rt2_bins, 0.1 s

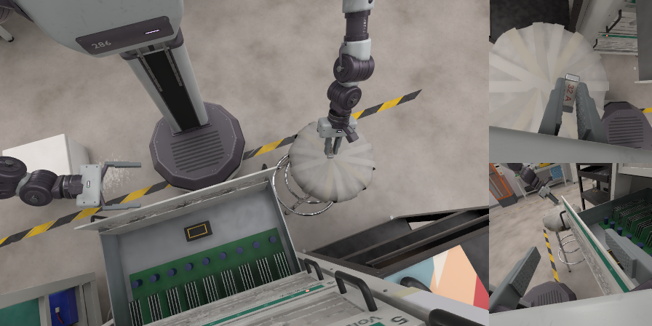R 352 -137 913, 20 94 -28, 98 -21 1, 104. L 401 474 767, 52 -11 -85, -22 -97 -1, 18. Camera 570 112 1649, -25 8 -97, 30 95 0

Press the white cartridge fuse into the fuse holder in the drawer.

0 128 128 128 128 128 128 0 128 128 129 128 128 128 255
